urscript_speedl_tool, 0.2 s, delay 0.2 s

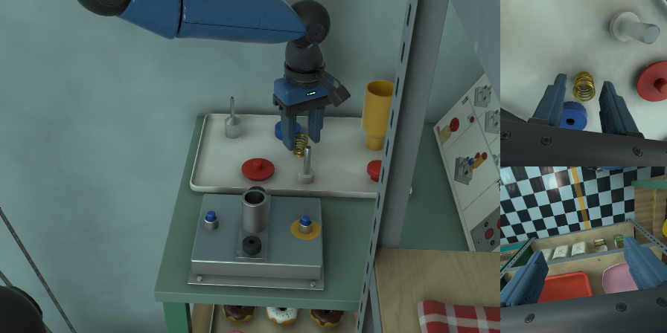R -159 520 208, 0 100 0, 9 0 100, 94. L 88 642 900, 0 100 0, -90 0 -43, 42. Base. Camera 682, -1 62 79, 100 1 0

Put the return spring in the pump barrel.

speedl(in_tool([0.000, 0.000, 0.000, 0.00, 0.00, 0.00]), a=5) # right
rq_move(0) # right
speedl(in_tool([0.000, 0.000, 0.000, 0.00, 0.00, 0.00]), a=5) # left
rq_move(200) # left
set_base([0.000, 0.000, 0.00])
